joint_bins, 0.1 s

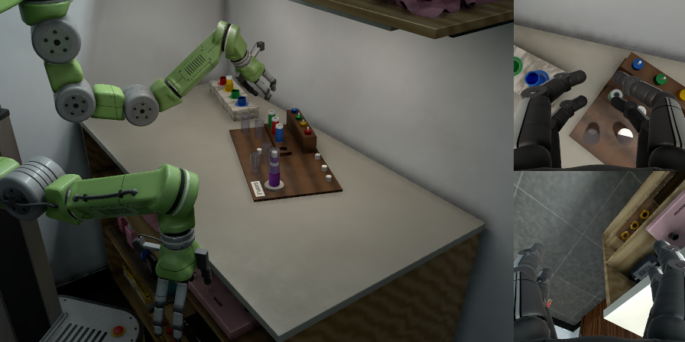R joints 4 9 71 28 127 138 33, 580 -235 840, 0 0 -100, 0 100 0, 126, tips 18 -74 147, 18 74 147, -18 74 147, -18 -74 147. L joints 38 5 58 66 127 114 -109, 502 604 937, 27 54 -80, 89 -46 -1, 32, tips 18 24 147, 18 -24 146, -18 -24 147, -18 24 147. Torso joints 606. Base. Camera 920 -890 1556, -25 83 -51, 96 28 -1

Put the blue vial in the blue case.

128 128 128 128 128 128 128 255 128 128 128 128 128 128 128 128 128 128 128 128 119 129 126 127 124 128 134 64 128 128 128 128 128 128 128 128 128 128 128 128 128 128 128 128
